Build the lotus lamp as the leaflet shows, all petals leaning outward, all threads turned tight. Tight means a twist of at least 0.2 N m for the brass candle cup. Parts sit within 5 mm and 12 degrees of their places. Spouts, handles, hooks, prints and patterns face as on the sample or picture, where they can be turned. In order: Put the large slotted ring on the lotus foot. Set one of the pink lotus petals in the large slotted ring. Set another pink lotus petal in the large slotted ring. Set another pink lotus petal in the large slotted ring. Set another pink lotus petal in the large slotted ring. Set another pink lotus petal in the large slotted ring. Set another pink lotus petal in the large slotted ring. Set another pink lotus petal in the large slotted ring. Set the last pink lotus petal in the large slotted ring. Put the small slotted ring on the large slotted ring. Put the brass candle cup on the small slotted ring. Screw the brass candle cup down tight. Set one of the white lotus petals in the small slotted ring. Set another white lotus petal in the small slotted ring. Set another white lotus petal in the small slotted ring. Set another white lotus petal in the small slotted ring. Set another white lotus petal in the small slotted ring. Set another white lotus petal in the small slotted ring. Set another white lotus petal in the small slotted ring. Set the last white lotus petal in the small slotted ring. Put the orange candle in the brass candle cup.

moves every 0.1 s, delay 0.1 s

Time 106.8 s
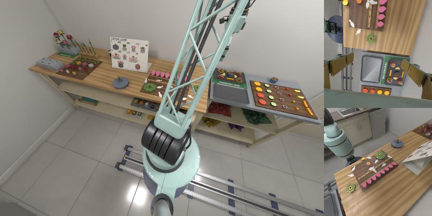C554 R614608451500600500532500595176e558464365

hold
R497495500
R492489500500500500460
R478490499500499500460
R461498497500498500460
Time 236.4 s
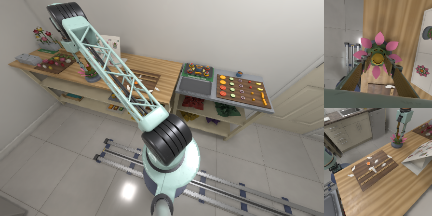C554 R326654486500600500520500598054e404543401

R500500500500458500500
R500500500500459500500
R500500500500459500500
R500500500500459500500
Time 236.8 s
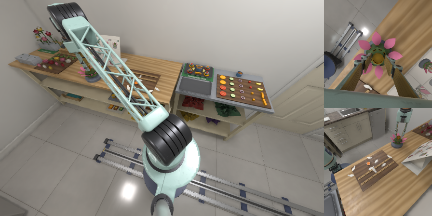C554 R326654486500600500460500592054e404543401

R500499500500458500500
R500500500500459500500
R500500500500459500500
R500500500500459500500
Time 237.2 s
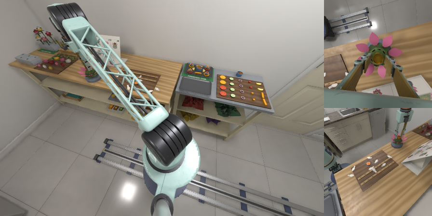C554 R326654486500600500415500552054e404543401

R500500500500458500500
R500500500500458500500
R500500500500459500500
R500500500500459500500
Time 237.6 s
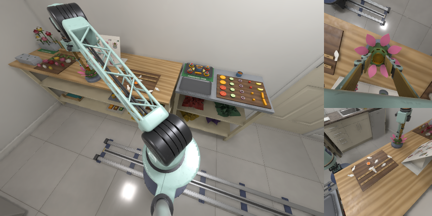C554 R326654486500600500400500493054e404544401

R500500500500464500500
R500500500500479500500
hold
hold
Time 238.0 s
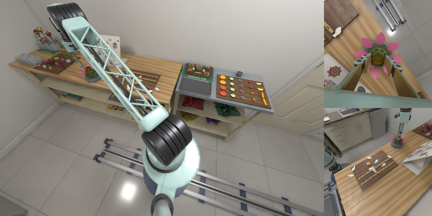C554 R326654486501600500412500453054e404543401

R500500500500500500460
R500500500500499500460
R500500500500499500460
R500500500500500500460
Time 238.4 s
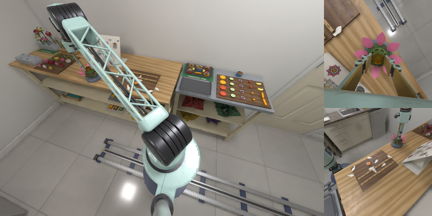C554 R326654486500600500412500453044e404543401

R500500500500500500490
R500500500500500500490
R500500500500500500490
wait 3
R500500500500517500500
R500500500500534500500
